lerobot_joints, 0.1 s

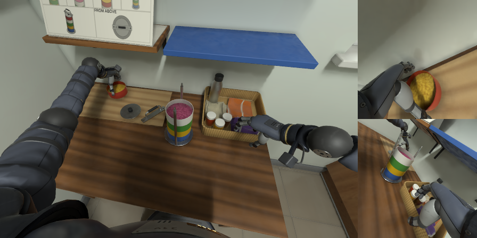R joints 60 80 -76 135 57 -33 24, 427 -196 148, 18 17 -97, 72 65 24, 59, tips 15 10 125, 24 84 126, 7 84 126, -10 40 66, -21 39 60. L joints 59 34 -30 39 42 -55 1, 728 468 64, 0 0 -100, -98 -18 0, 96, tips 15 27 115, 21 -119 116, 4 -121 116, -13 -121 113, -29 -117 92. Torso joints 692. Base. Head 8 52. Camera 125 11 596, 61 9 -79, 14 -99 0
{"right_j1.pos": 59.7, "right_j2.pos": 80.5, "right_j3.pos": -76.2, "right_j4.pos": 135.1, "right_j5.pos": 56.8, "right_j6.pos": -33.2, "right_j7.pos": 23.8, "right_grip.pos": 62, "right_thumb_x.pos": 14.7, "right_thumb_y.pos": 9.7, "right_thumb_z.pos": 124.9, "right_index_x.pos": 23.9, "right_index_y.pos": 83.7, "right_index_z.pos": 125.8, "right_middle_x.pos": 6.7, "right_middle_y.pos": 83.9, "right_middle_z.pos": 125.6, "right_ring_x.pos": -9.7, "right_ring_y.pos": 40.4, "right_ring_z.pos": 66.4, "right_little_x.pos": -20.9, "right_little_y.pos": 39.1, "right_little_z.pos": 59.6, "left_j1.pos": 58.5, "left_j2.pos": 33.6, "left_j3.pos": -29.8, "left_j4.pos": 39.4, "left_j5.pos": 41.9, "left_j6.pos": -55.2, "left_j7.pos": 1.0, "left_grip.pos": 100, "left_thumb_x.pos": 15.1, "left_thumb_y.pos": 26.6, "left_thumb_z.pos": 115.1, "left_index_x.pos": 21.0, "left_index_y.pos": -119.3, "left_index_z.pos": 115.8, "left_middle_x.pos": 4.1, "left_middle_y.pos": -120.7, "left_middle_z.pos": 116.2, "left_ring_x.pos": -12.6, "left_ring_y.pos": -120.5, "left_ring_z.pos": 113.1, "left_little_x.pos": -28.5, "left_little_y.pos": -117.3, "left_little_z.pos": 92.0, "t1.pos": 691.9, "forward.pos": 0.0, "left.pos": 0.0, "turn_left.pos": 0.0, "pan.pos": 8.0, "tilt.pos": 52.0}

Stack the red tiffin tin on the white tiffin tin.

{"right_j1.pos": 59.7, "right_j2.pos": 80.5, "right_j3.pos": -76.2, "right_j4.pos": 135.2, "right_j5.pos": 56.8, "right_j6.pos": -33.2, "right_j7.pos": 23.9, "right_grip.pos": 62, "right_thumb_x.pos": 14.8, "right_thumb_y.pos": 9.7, "right_thumb_z.pos": 124.9, "right_index_x.pos": 23.9, "right_index_y.pos": 83.8, "right_index_z.pos": 125.7, "right_middle_x.pos": 6.6, "right_middle_y.pos": 83.8, "right_middle_z.pos": 125.6, "right_ring_x.pos": -9.8, "right_ring_y.pos": 40.2, "right_ring_z.pos": 66.6, "right_little_x.pos": -21.3, "right_little_y.pos": 39.6, "right_little_z.pos": 58.7, "left_j1.pos": 58.3, "left_j2.pos": 33.1, "left_j3.pos": -29.7, "left_j4.pos": 37.9, "left_j5.pos": 41.9, "left_j6.pos": -53.8, "left_j7.pos": 0.3, "left_grip.pos": 100, "left_thumb_x.pos": 15.0, "left_thumb_y.pos": 20.6, "left_thumb_z.pos": 118.1, "left_index_x.pos": 21.0, "left_index_y.pos": -116.3, "left_index_z.pos": 117.8, "left_middle_x.pos": 4.1, "left_middle_y.pos": -118.6, "left_middle_z.pos": 117.2, "left_ring_x.pos": -12.6, "left_ring_y.pos": -119.9, "left_ring_z.pos": 113.5, "left_little_x.pos": -28.5, "left_little_y.pos": -115.9, "left_little_z.pos": 93.5, "t1.pos": 692.0, "forward.pos": 0.0, "left.pos": 0.0, "turn_left.pos": 0.0, "pan.pos": 8.2, "tilt.pos": 52.0}
